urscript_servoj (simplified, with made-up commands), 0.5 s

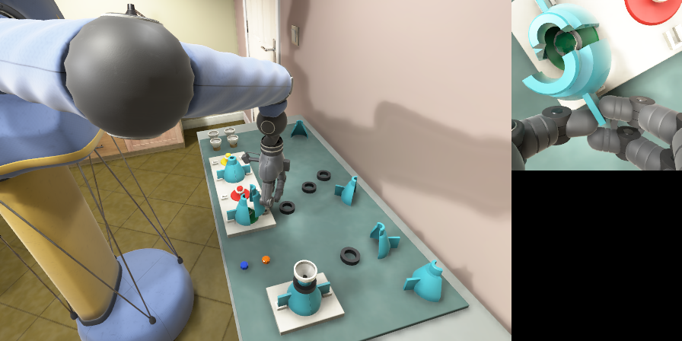R joints 96 49 -113 113 -71 -2 90, 669 -291 82, -3 1 -100, 47 88 0, 0, tips 0 -10 159, 15 11 161, -15 2 157. Torso joints 755. Base. Camera 551 -953 668, 9 81 -58, 99 -16 -6
servoj([1.6694, 0.8548, -1.9787, 1.9647, -1.2382, -0.0418, 1.5767])
rq_move(255)
set_thumb([0.000, -0.010, 0.159])
set_index([0.015, 0.011, 0.161])
set_middle([-0.015, 0.002, 0.157])
set_torso([0.755])
set_base([0.000, 0.000, 0.0000])

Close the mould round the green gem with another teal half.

servoj([1.6607, 0.8517, -1.9762, 1.9633, -1.2319, -0.0390, 1.5695])
set_thumb([0.000, -0.002, 0.153])
set_index([0.015, -0.001, 0.155])
set_middle([-0.015, 0.000, 0.155])
set_base([0.000, 0.000, 0.0006])
